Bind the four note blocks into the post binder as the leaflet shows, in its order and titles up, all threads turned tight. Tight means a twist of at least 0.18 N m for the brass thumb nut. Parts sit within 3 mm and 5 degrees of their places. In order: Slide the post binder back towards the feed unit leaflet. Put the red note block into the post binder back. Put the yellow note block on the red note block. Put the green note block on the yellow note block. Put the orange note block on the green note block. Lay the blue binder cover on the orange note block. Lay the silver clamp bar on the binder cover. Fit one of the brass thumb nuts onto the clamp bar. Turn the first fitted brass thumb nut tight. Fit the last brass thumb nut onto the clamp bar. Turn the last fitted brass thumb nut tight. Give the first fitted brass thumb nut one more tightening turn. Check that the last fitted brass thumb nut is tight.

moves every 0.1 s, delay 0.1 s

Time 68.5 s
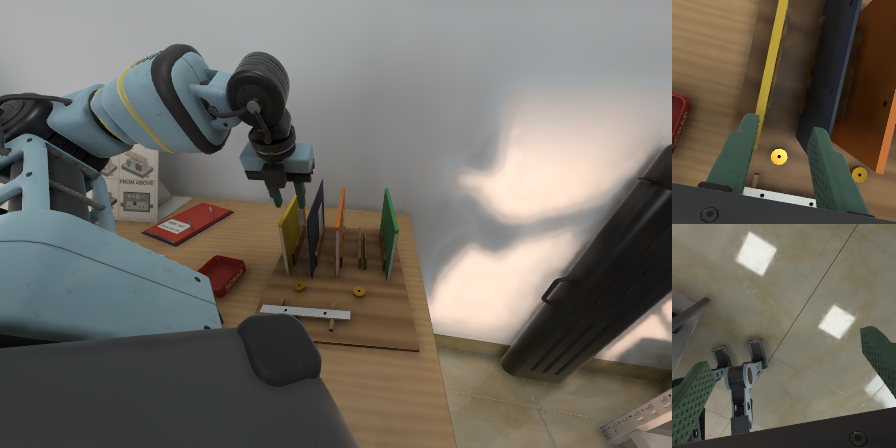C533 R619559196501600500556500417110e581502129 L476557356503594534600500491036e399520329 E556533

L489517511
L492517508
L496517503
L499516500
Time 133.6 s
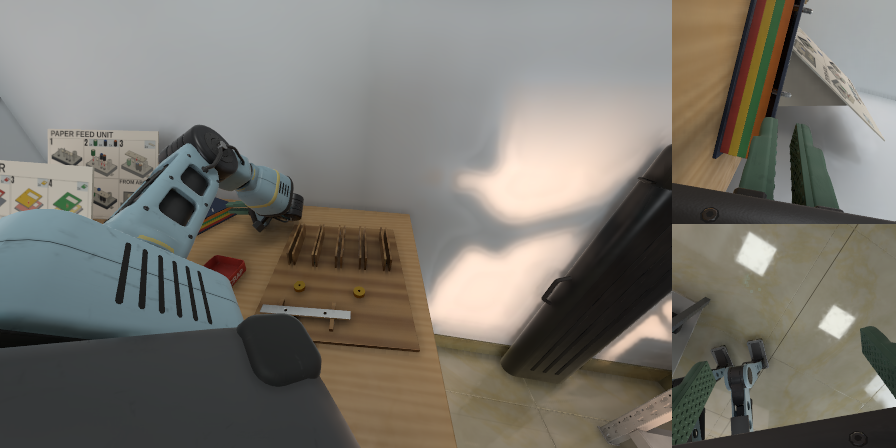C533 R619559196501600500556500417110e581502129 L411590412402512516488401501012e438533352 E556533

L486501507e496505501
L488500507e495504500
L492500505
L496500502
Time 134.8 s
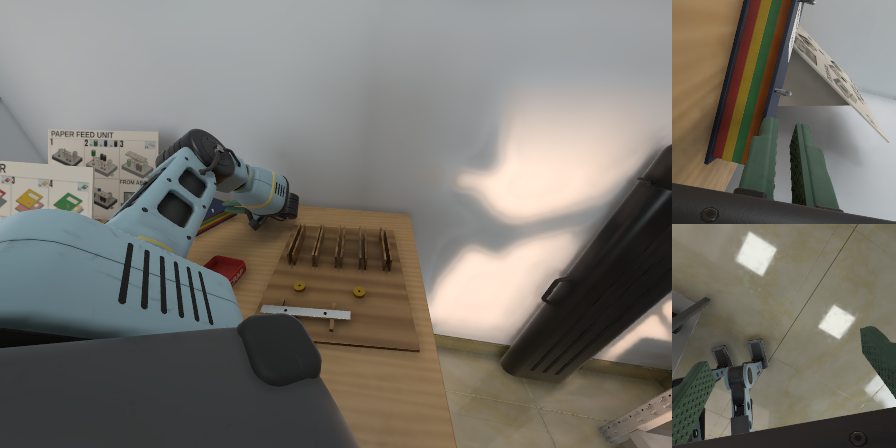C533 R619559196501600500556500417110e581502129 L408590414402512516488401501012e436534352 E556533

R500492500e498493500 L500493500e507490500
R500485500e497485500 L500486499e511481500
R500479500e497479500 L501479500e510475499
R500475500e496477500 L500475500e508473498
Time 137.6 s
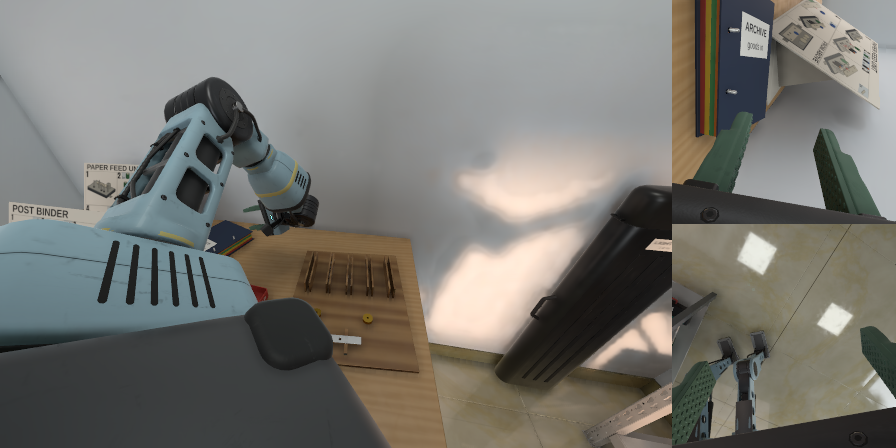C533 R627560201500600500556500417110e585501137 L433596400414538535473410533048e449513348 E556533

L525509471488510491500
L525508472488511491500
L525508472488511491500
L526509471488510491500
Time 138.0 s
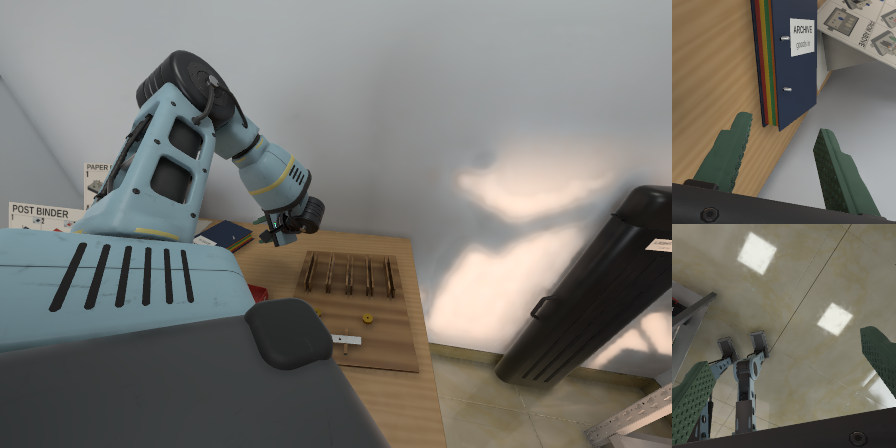C533 R627560201501600500556500417110e585501137 L444600388427556540469421553048e444507344 E556533

L526509470488510491500
L526509470488511491500
L526508470488511491500
L526509470488511491500
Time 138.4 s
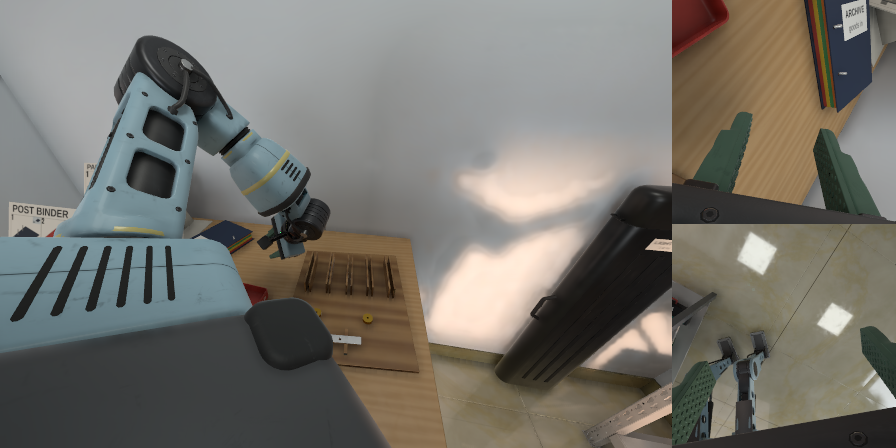C533 R627560201501600500556500417110e585501137 L454603376441570540470435569048e441505342 E556533

L526509470488511491500e493499498
L526508470488510491500
L526507469488510491500
L526508469488511491500
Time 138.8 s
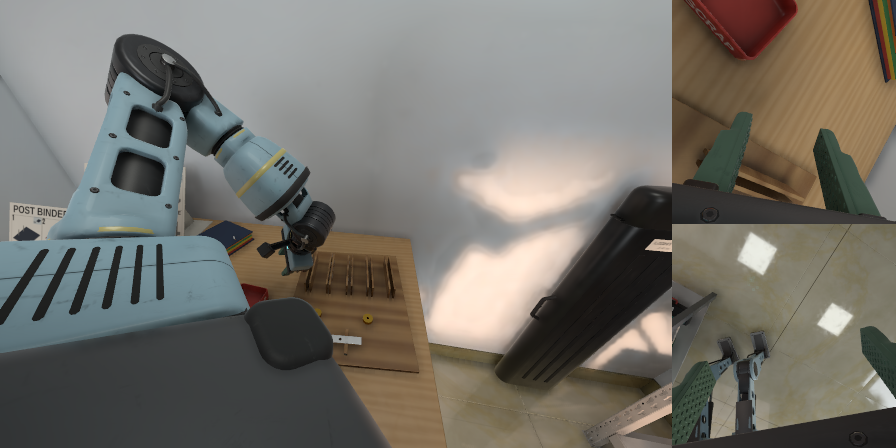C533 R627560201500600500556500417110e585501137 L468607361459585534476454586048e436505341 E556533

L526508469488511491500
L526508469488511491500
L526508468488511491500
L527507468488511491500e500509505
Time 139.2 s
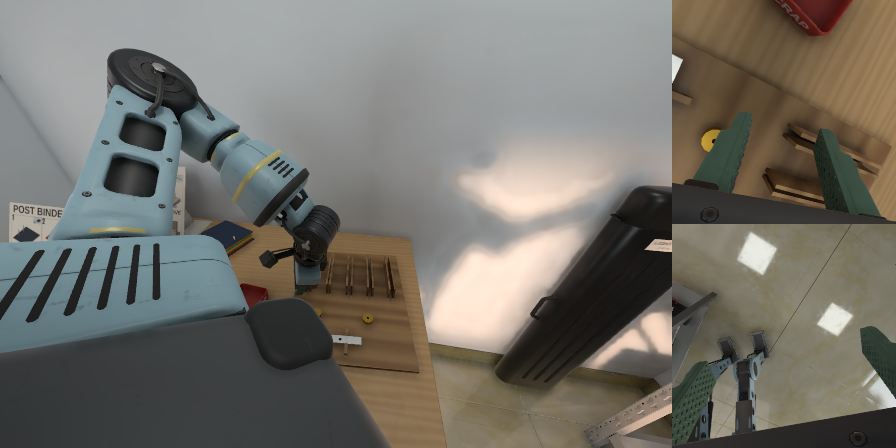C533 R627560201501600500556500417110e585502137 L478610349475593525485471594048e434508342 E556533

L526507468488511491500
L526507468488511491500
L525507468488510491500
L523506471489510492500
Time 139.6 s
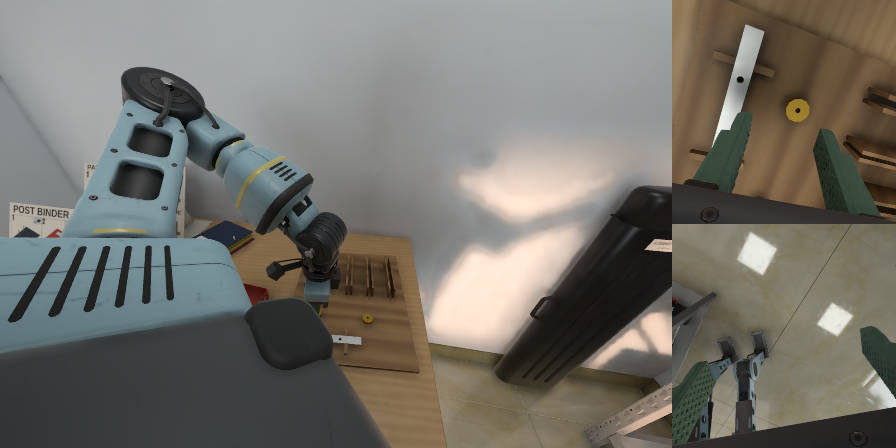C533 R627560201501600500556500417110e585501137 L490613335491599511499489599048e435513345 E556533

L519505476491508493500
L514503483494505495500
L507501491497503498500
hold
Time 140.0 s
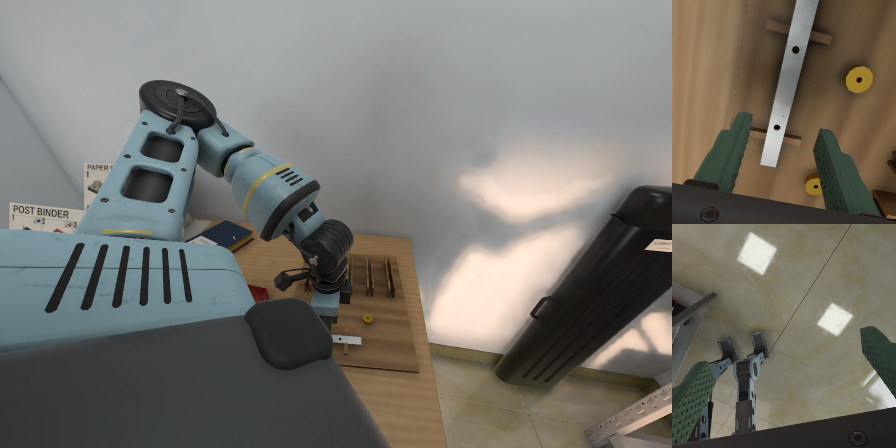C533 R627560201501600500556500417110e585501137 L497615326500600500509500600048e438517348 E556533

hold
L496513502500499499484
L493526502
L492530502499499499500
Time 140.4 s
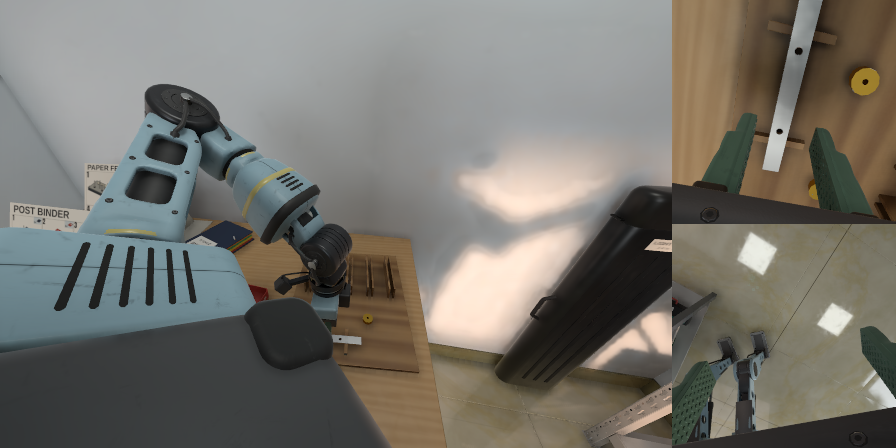C533 R627560201501600500556500417110e585501137 L496619326500600500509500600034e438518348 E556533

L493527502499499499500
L496521501
L498515500
L500507500
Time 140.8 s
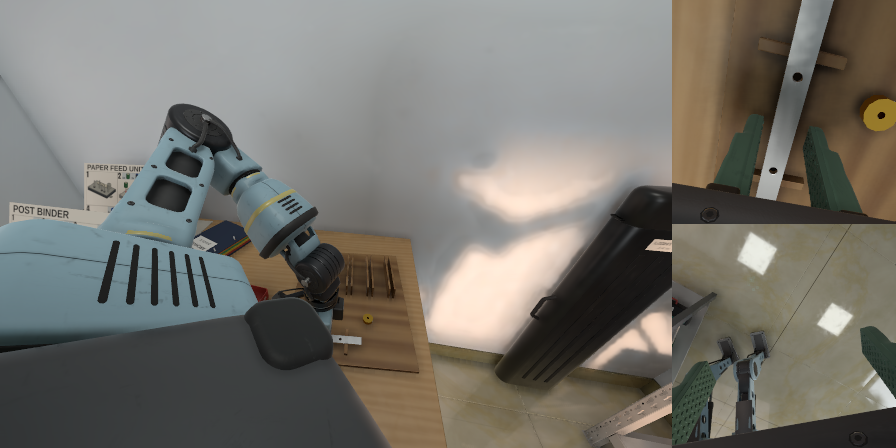C533 R627560201501600500556500417110e585501137 L494630327501600500508500600032e440526352 E556533

hold
L500500500
hold
L500500499500500500468
hold
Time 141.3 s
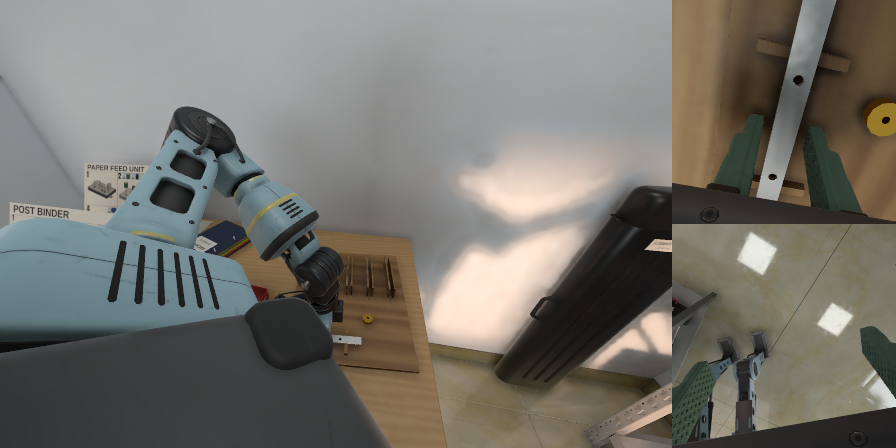C533 R627560201501600500556500417110e585501137 L494631327501600500508500600031e440526352 E556533

L500500500
hold
L500497501
L500483501500499500500e491489495
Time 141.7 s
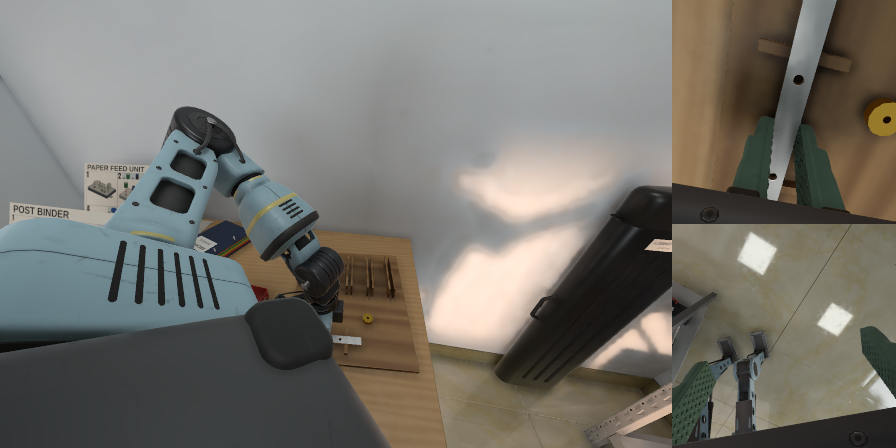C533 R627560201501600500556500417110e585501137 L494630327501600500508500600017e440526352 E556533

L497469503e481483489
L489472511500496500500e469484486
L480482518500492501500e472480483
L473488524500489501500e479470479
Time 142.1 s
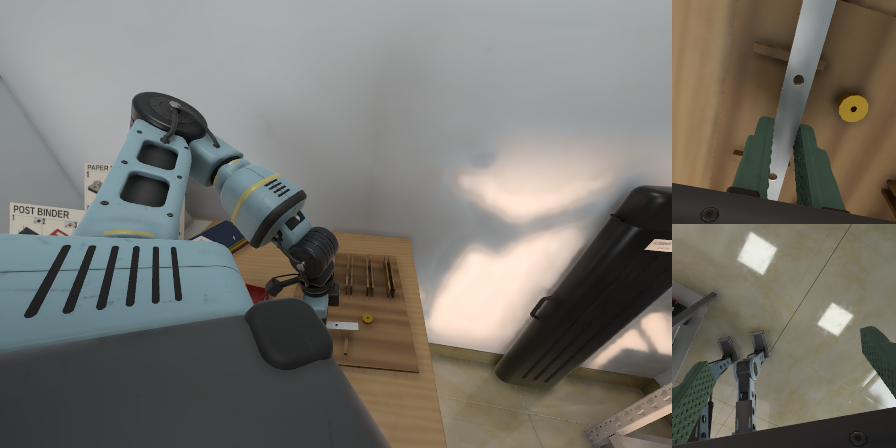C533 R627560201500600500556500417110e585502137 L489619331502600499502501600017e428518346 E556533

L467492531500487500500e478470476
L462496536500485500500e477476476
L460498538500484501500
L459497538500484501500
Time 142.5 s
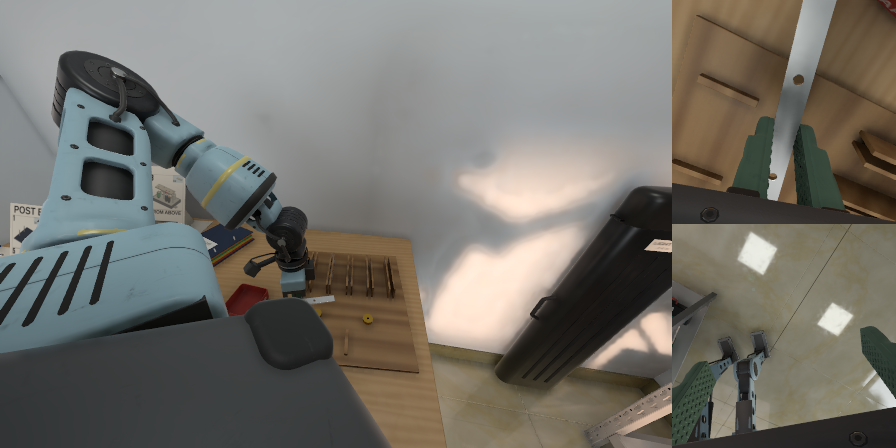C533 R627561202500600500556500417110e585502137 L476617344502600499483501599017e421509338 E556533

L460497538500484501500
L460498538500484501500
L460498538500484501500
L460498537500484500500
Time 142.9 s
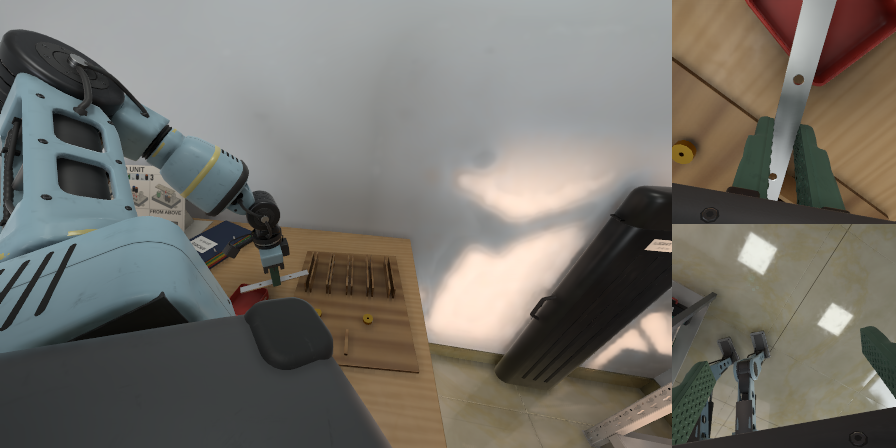C533 R627561202500600500556500417110e585502137 L458616361502600499460501591017e414505331 E556533

L460498537500484500500e493503496
L460498538500484501500e494506499
L460497538500484501500
L461497538501485500500
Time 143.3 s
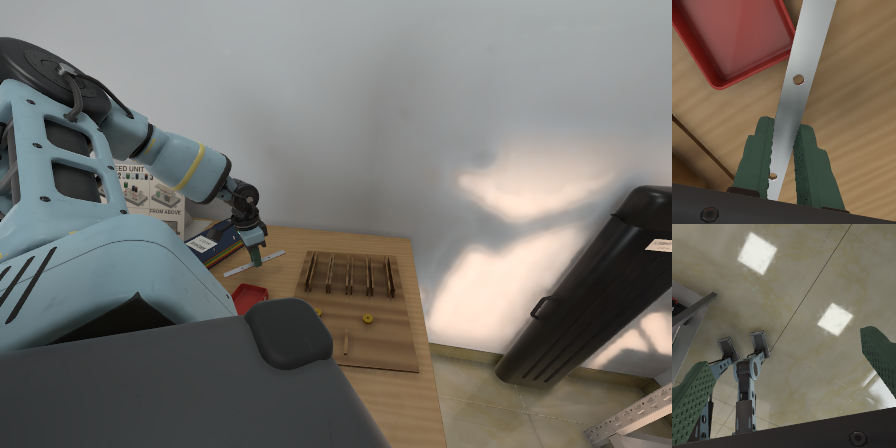C533 R627560201501600500556500417110e585501137 L440615377502600499438502579017e409507329 E556533

L460498538501485501500
L460498537500484501500
L461498537500484501500
L464498535500486500500
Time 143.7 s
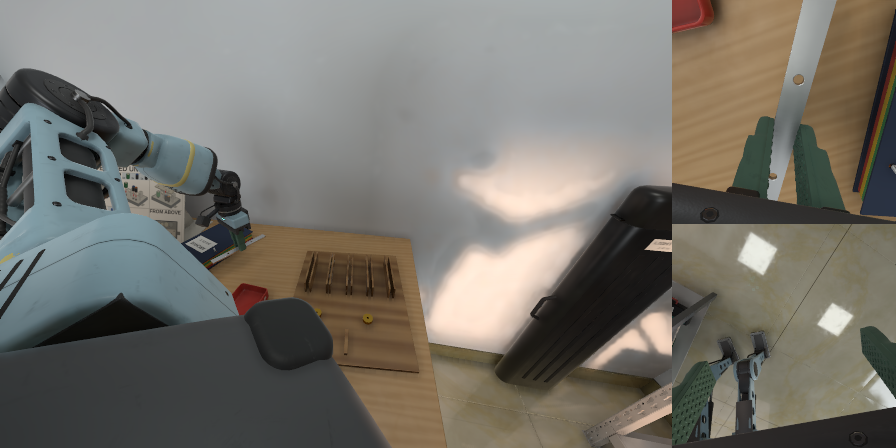C533 R627560201501600500556500417110e585501136 L420614395502600499420502560017e406516332 E556533

L471498529500488500500
L479498520501492501500
L490499510501496501500
hold
